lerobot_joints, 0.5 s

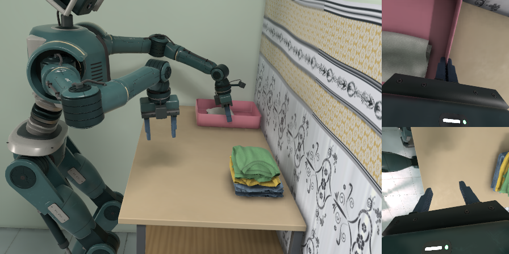R joints 91 71 -85 132 -85 85 -36, 347 -232 164, 8 15 -99, 99 12 10, 66. L joints 88 32 -105 62 88 -61 -150, 642 252 45, 27 -1 -96, -4 -100 0, 3. Torso joints 343. Base. Camera 341 -1385 646, 8 93 -37, 100 -6 6
{"right_j1.pos": 91.4, "right_j2.pos": 70.8, "right_j3.pos": -84.6, "right_j4.pos": 132.0, "right_j5.pos": -85.1, "right_j6.pos": 85.2, "right_j7.pos": -36.0, "right_grip.pos": 60, "left_j1.pos": 87.6, "left_j2.pos": 32.3, "left_j3.pos": -104.9, "left_j4.pos": 61.9, "left_j5.pos": 88.0, "left_j6.pos": -60.7, "left_j7.pos": -150.0, "left_grip.pos": 3, "t1.pos": 343.1, "forward.pos": 0.0, "left.pos": 0.0, "turn_left.pos": 0.0}

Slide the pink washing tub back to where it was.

{"right_j1.pos": 91.4, "right_j2.pos": 70.8, "right_j3.pos": -84.6, "right_j4.pos": 132.0, "right_j5.pos": -85.1, "right_j6.pos": 85.2, "right_j7.pos": -36.0, "right_grip.pos": 60, "left_j1.pos": 87.2, "left_j2.pos": 34.6, "left_j3.pos": -104.1, "left_j4.pos": 61.0, "left_j5.pos": 88.4, "left_j6.pos": -60.8, "left_j7.pos": -153.3, "left_grip.pos": 4, "t1.pos": 343.2, "forward.pos": 0.0, "left.pos": 0.0, "turn_left.pos": 0.0}
